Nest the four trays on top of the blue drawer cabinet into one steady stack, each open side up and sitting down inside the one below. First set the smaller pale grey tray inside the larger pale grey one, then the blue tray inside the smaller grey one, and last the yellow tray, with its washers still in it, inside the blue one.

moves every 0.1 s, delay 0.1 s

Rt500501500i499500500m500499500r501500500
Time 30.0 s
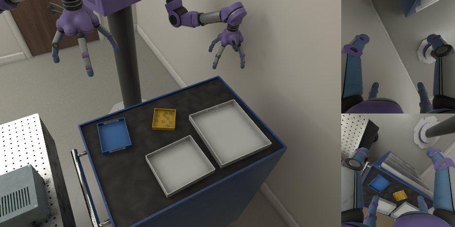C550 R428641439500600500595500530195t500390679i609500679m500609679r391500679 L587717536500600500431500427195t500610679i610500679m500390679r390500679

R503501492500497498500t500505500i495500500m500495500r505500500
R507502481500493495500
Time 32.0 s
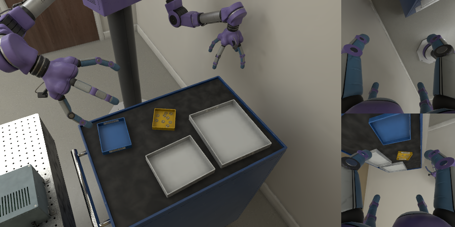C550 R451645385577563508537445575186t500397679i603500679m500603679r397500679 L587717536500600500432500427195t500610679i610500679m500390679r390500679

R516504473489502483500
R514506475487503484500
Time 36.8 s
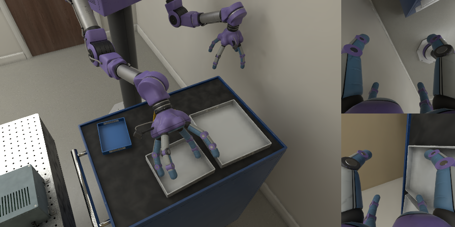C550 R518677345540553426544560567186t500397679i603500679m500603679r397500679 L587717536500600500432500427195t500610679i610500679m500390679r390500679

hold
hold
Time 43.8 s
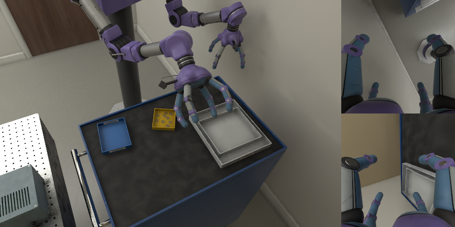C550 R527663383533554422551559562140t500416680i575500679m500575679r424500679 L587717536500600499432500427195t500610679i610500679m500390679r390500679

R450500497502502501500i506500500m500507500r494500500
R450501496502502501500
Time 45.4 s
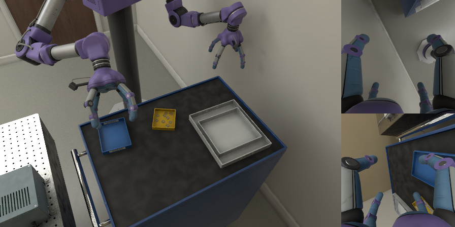C550 R455668381525559423555557561152t500414679i586500679m500586679r415500679 L587717536500600499432500427195t500610679i610500679m500390679r390500679

R492501499
hold
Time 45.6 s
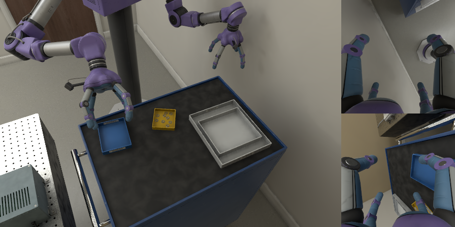C550 R454668381525559423555557561152t500414679i586500679m500586679r415500679 L587717536500600500432500427195t500610679i610500679m500390679r390500679

hold
hold
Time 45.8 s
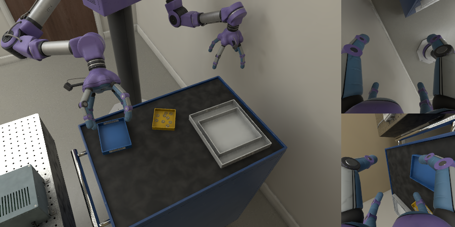C550 R453668381525559423555557562152t500414679i586500679m500586679r415500679 L587717536500600500432500427195t500610679i610500679m500390679r390500679

R500513500
R500525500
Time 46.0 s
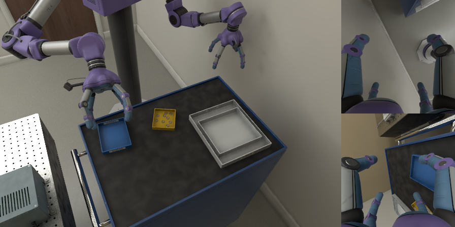C550 R453670381525559423555557562152t500414679i586500679m500586679r414500679 L587717536500600500432500427195t500610679i610500679m500390679r390500679

R500527500
R500521500
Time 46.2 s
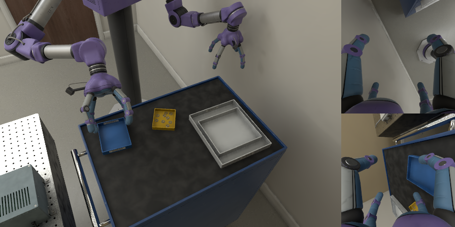C550 R453676381525559423555557562152t500414679i586500679m500586679r414500679 L587717536500600500432500427195t500610679i610500679m500390679r390500679

R500514500
R500509500
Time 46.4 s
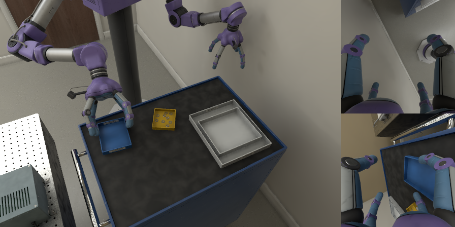C550 R453679381525559423555557562152t500414679i586500679m500586679r414500679 L587717536500600500432500427195t500610679i610500679m500390679r390500679

R500504500
R500502500
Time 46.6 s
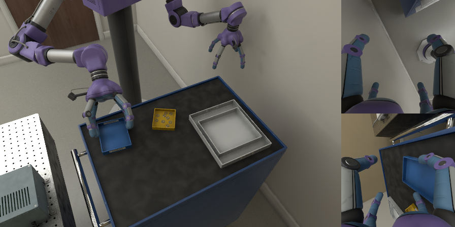C550 R453680381525559423554557562152t500414679i585499679m500586679r414500679 L587717536500600500432500427195t500610679i610500679m500390679r390500679

R500501500500500500500
hold
Ri493502500m501492500
R500501499i491503500m501490500
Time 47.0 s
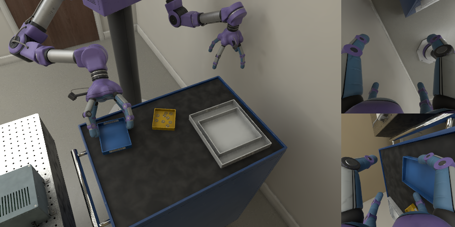C550 R453680381525559423554557562149t500414679i582499679m499583679r414500679 L587717536500600500432500427195t500610679i610500679m500390679r390500679

Ri489504500m502488500
Ri491506499m503489499
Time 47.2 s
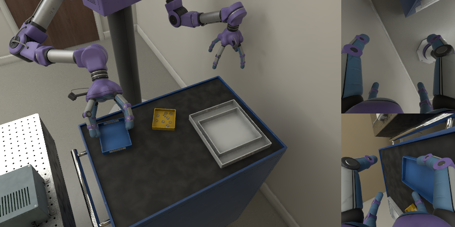C550 R453680381525559423554557562146t500414679i579499679m498580679r414500679 L587717536500600500432500427195t500610679i610500679m500390679r390500679

Ri492507499m505490499
Ri492508499m507491499
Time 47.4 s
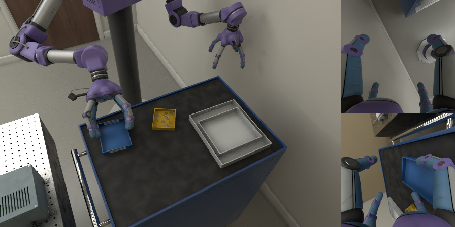C550 R453680381525559423554557562146t500414679i579499678m497579679r414500679 L587717536500600500432500427195t500610679i610500679m500390679r390500679

hold
hold
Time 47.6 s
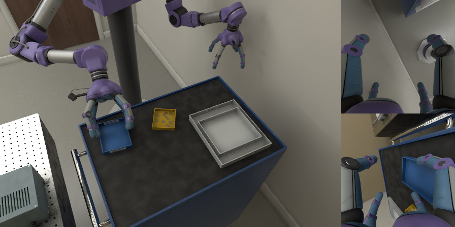C550 R453680381525559423554557562147t500414679i579499678m498580678r414500679 L587717536500600500432500427195t500610679i610500679m500390679r390500679

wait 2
R500493500
R501486500
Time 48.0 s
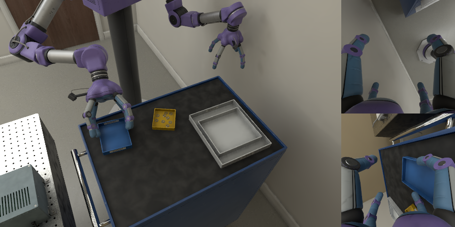C550 R453680381525559423554557562147t500414679i580499678m498580678r414500679 L587717536500600500432500427195t500610679i610500679m500390679r390500679

R503477500
R507472501
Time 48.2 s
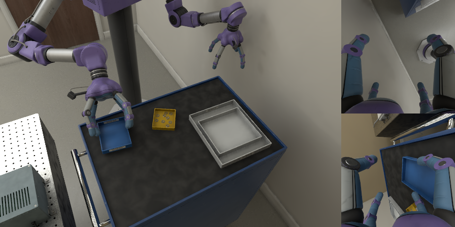C550 R454675381525559423554557562147t500414679i580500678m498580678r414500679 L587717536500600500432500427195t500610679i610500679m500390679r390500679

R515477501
R523485501500499500500
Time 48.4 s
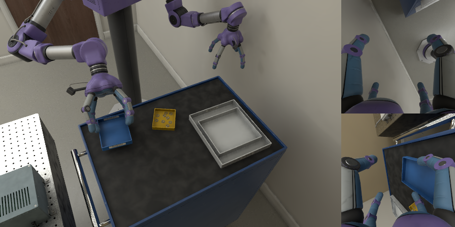C550 R457669381525559423554557562147t500414679i581500678m498580678r414500679 L587717536500600500432500427195t500610679i610500679m500390679r390500679

R528490501
R531494502
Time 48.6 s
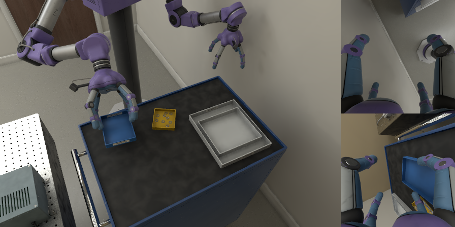C550 R461667381526559424554557563147t500414679i581500678m498580678r414500679 L587717536500600500432500427195t500610679i610500679m500390679r390500679

R535499503499500500500
R538501503499499500500
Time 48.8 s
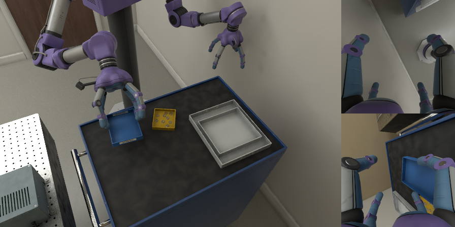C550 R468666381526559424554557563147t500414679i581500678m498580678r414500679 L587717536501600500431500427195t500610679i610500679m500390679r390500679

R542501503
R547501503500499500500
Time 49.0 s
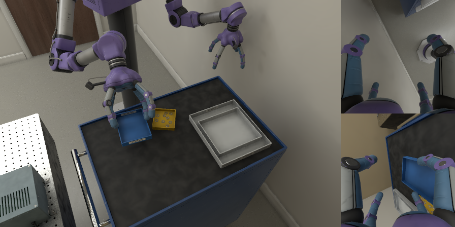C550 R476667381527559424553557563147t500414679i581500678m498580678r414500679 L587717536501600500432500427195t500610679i610500679m500390679r390500679

R551502504500499500500
R551502504499499500500
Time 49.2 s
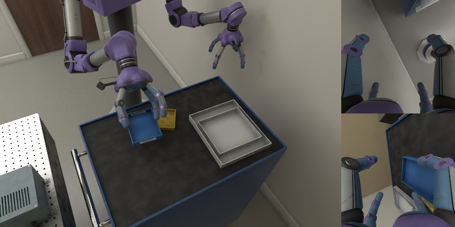C550 R487667382527560425552557564147t500414679i581500678m498580678r414500679 L587717536501600500432500427195t500610679i610500679m500390679r390500679

R552501504499499500500
R552501504499499499500
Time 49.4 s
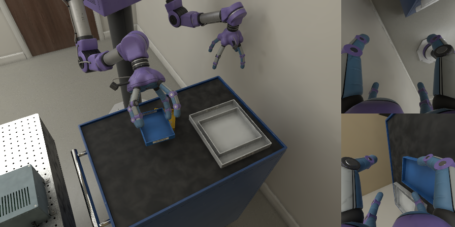C550 R498667383528560425551557564147t500414679i581500678m498580678r414500679 L587717536501600500431500427195t500610679i610500679m500390679r390500679

R551501503499498499500
R551502503
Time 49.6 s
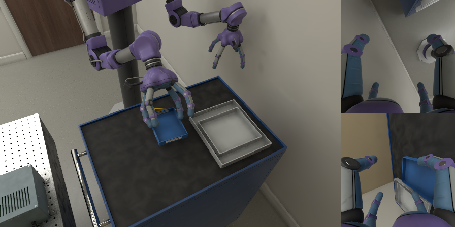C550 R510668383529559425551557565147t500414679i581500678m498580678r414500679 L587717536501600500432500427195t500610679i610500679m500390679r390500679

R551502503500499500500
R551502503500499499500
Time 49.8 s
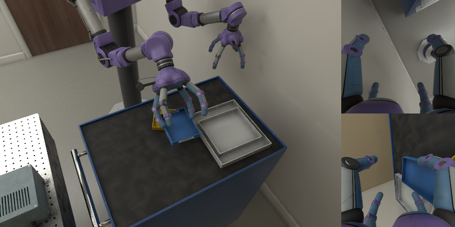C550 R524668384530560425550557565147t500414679i581500678m498580678r414500679 L587717536501600500432500427195t500610679i610500679m500390679r390500679

R550501503500498499500
R551502503
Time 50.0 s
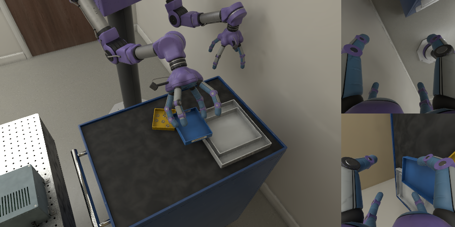C550 R532668384530559426549557566147t500414679i581500678m498580678r414500679 L587717536501600500432500427195t500610679i610500679m500390679r390500679

R551502503
R550502503499498499500
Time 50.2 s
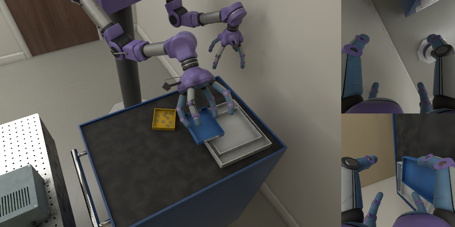C550 R547668385531560426549557566147t500414679i581500678m498580678r414500679 L587717536501600500432500427195t500610679i610500679m500390679r390500679

R544502502
R536502501500499499500
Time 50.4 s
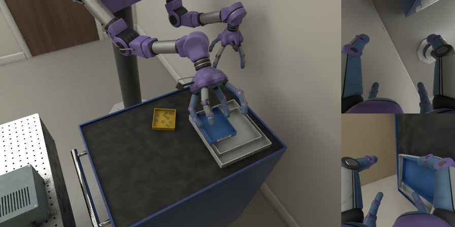C550 R557669386532559426548557567147t500414679i581500678m498580678r414500679 L587717536501600500432500427195t500610679i610500679m500390679r390500679

R526501500
R516501499
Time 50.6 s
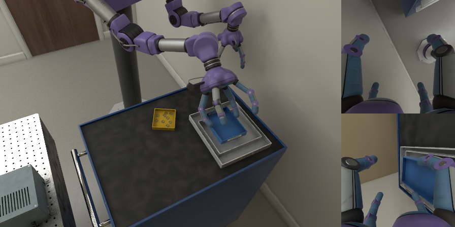C550 R563669386533559426548557567147t500414679i581500678m498580678r414500679 L587717536500600500432500427195t500610679i610500679m500390679r390500679

R507502499
R502502499500499500500
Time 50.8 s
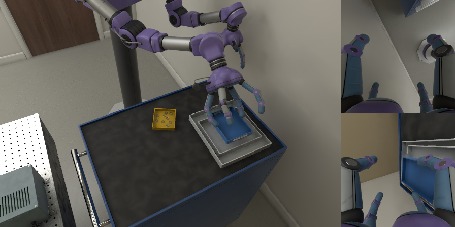C550 R565669386533559426548557567147t500414679i581500678m498580678r414500679 L587717536500600500432500427195t500610679i610500679m500390679r390500679

hold
R499500499
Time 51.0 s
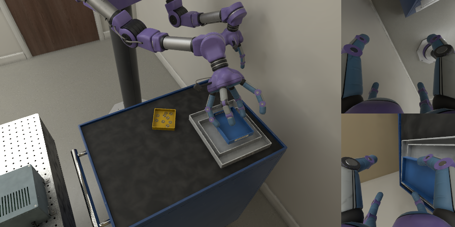C550 R565669386533559426547557567147t500414679i581500678m498580678r414500679 L587717536500600500432500427195t500610679i610500679m500390679r390500679

hold
hold
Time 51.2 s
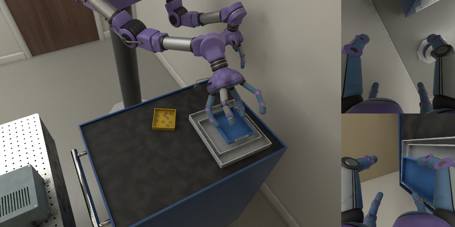C550 R565669386533559426547557567147t500414679i581500678m498580678r414500679 L587717536500600500432500427195t500610679i610500679m500390679r390500679

R500509499501500500500
R501517498502500501500
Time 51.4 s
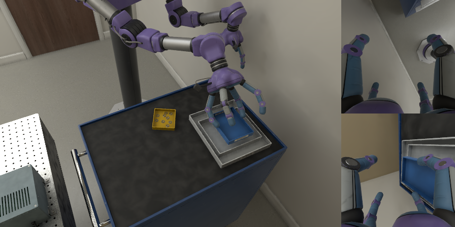C550 R565672386533560427547557568147t500414679i581500678m498580678r414500679 L587717536500600500432500427195t500610679i610500679m500390679r390500679

R501520498
R500517499
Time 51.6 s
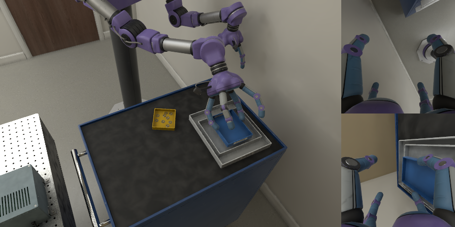C550 R566676385533561427547556568147t500414679i581500678m498580678r414500679 L587717536500600500432500427195t500610679i610500679m500390679r390500679

R499514501
R500508500
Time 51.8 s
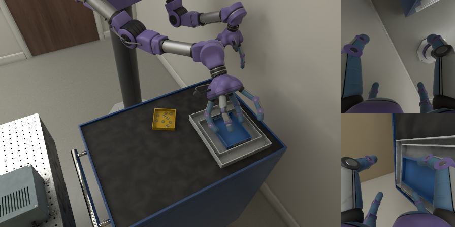C550 R565678385533561427547557568147t500414679i581500678m498580678r414500679 L587717536500600500432500427195t500610679i610500679m500390679r390500679

R501503500
R500502500
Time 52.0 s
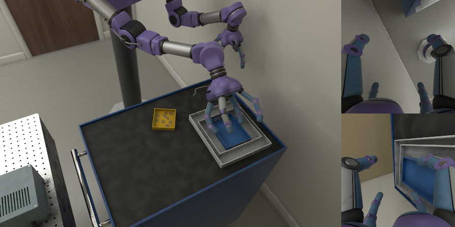C550 R566679385533560427547557568147t500414679i580500678m498580678r414500679 L587717536500600500432500427195t500610679i610500679m500390679r390500679

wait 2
R500501500i500500501m501500500
R500499500i500501500m500501500
R500497500t500498500i502500500m500502500r498500500
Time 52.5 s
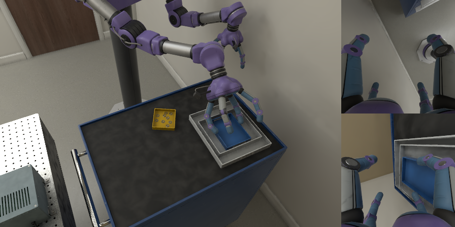C550 R566679386532561427546557568147t500414679i580499678m498580678r414500679 L587717536500600500432500427195t500610679i610500679m500390679r390500679

R500494500t500497500i504500500m500504500
R500488500t500498500i507500500m500506500r501500500
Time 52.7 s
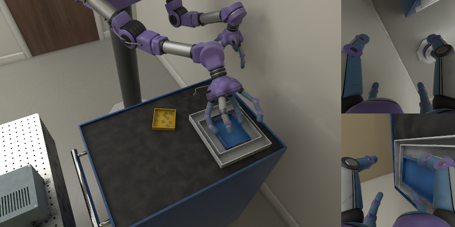C550 R566678386533561427546557568149t500413679i581500678m498581678r414500679 L587717536500600500432500427195t500610679i610500679m500390679r390500679

R499483502t500501500i505500500m501505500r501500500
R497480505
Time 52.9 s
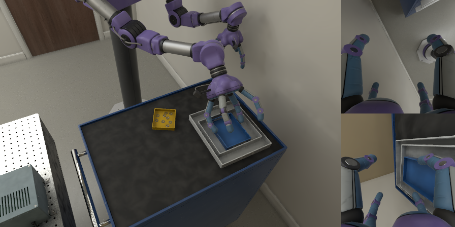C550 R566675386533561427547556568154t500411679i585500678m498585678r414500679 L587717536500600500432500427195t500610679i610500679m500390679r390500679

R496479508m502501500
R498487506t500501500
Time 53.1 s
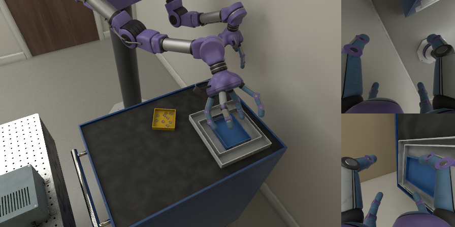C550 R564669388533560428547556568154t500413679i586500678m499586678r414500679 L587717536500600500432500427195t500610679i610500679m500390679r390500679

hold
hold
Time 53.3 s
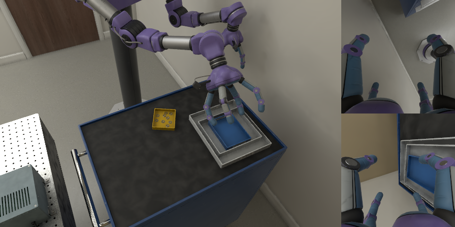C550 R564668388533561428547556568154t500413679i586500678m500586678r414500679 L587717536500600500432500427195t500610679i610500679m500390679r390500679

hold
R490498502500502500500t500506500i493500501m500493501r505500500
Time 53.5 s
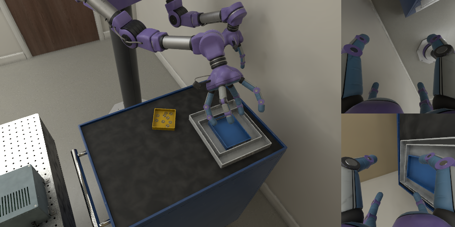C550 R564668388533561428547556568153t500413679i586500678m500586678r414500679 L587717536500600500432500427195t500610679i610500679m500390679r390500679

R479498504501504500500t500512500i487500501m500487501r511500500
R468497506501507500500i488500500m500488500r511500499
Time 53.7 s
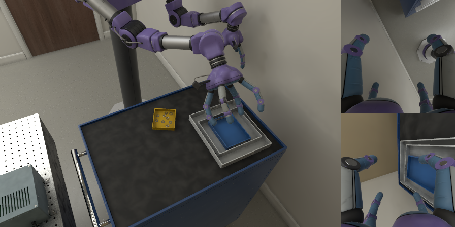C550 R560668389531561427548556567141t500420679i580500679m500580679r419500679 L587717536500600500432500427195t500610679i610500679m500390679r390500679

R460497507501509500500t500507500i496500500m500496500r504500500
R456497509501510500500t500504500i497500500m500497500r504500500
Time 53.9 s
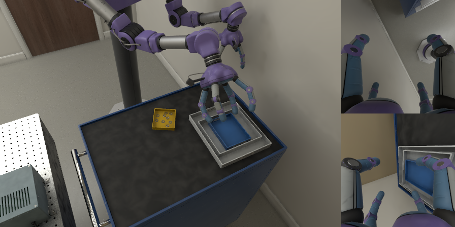C550 R552667391527561426553555564130t500425679i575500679m500575679r424500679 L587717536500600500432500427195t500610679i610500679m500390679r390500679

R454498509501511501500t500499500i490500499m500490499r510500499
R454500509501511501500i498500500m500498500r503500500
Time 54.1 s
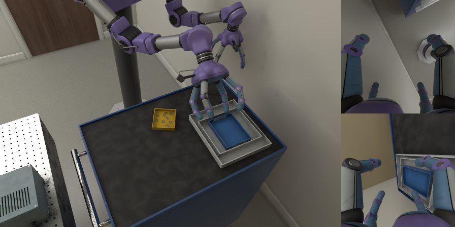C550 R542667393521562424557555561126t500426679i572500679m500572679r428500679 L587717536500600500432500427195t500610679i610500679m500390679r390500679

R455501509501511501500t500506500i492500500m500492500r508500500
R454502509501511501500t500502499i504500500m500504500r497500500
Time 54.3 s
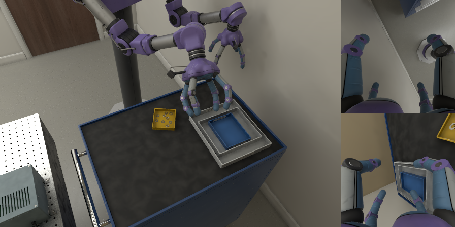C550 R532667395515562423562555557123t500426679i569500679m500569679r430500679 L587717536500600500432500427195t500610679i610500679m500390679r390500679

R455504509501511501500t500501500r497500500
R455506509501511501500
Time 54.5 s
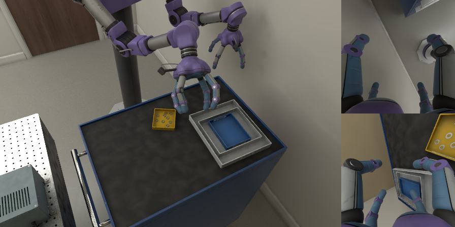C550 R524667397511563423565555553121t500428679i569500679m500569679r430500679 L587717536500600500432500427195t500610679i610500679m500390679r390500679

R456507508501511501500m500502500
R460506508501510501500
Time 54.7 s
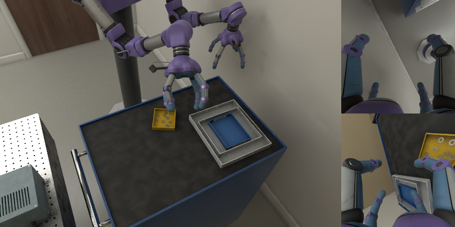C550 R512669399503563423569554547125t500427679i573500679m500572679r428500679 L587717536500600500432500427195t500610679i610500679m500390679r390500679

R467505506501508501500
R476504505501506501500
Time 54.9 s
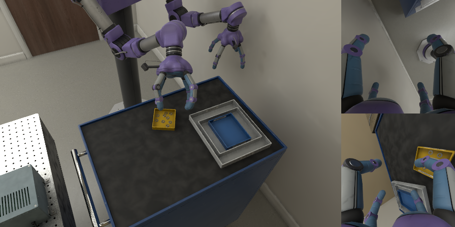C550 R506670401500564423572554544126t500427679i573500679m500573679r428500679 L587717536500600500432500427195t500610679i610500679m500390679r390500679

R484504503501504501500
R492502501
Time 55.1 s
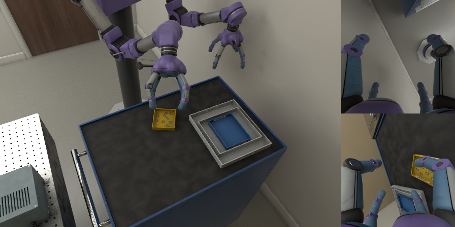C550 R501671402497564423573554542126t500427679i573500679m500573679r428500679 L587717536500600500432500427195t500610679i610500679m500390679r390500679

R497501500
R500500500500501500500
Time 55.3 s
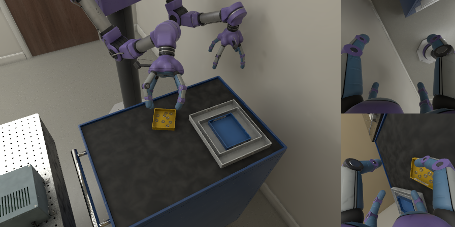C550 R500671402496564423573554541126t500427679i573500679m500573679r428500679 L587717536500600500432500427195t500610679i610500679m500390679r390500679

hold
hold
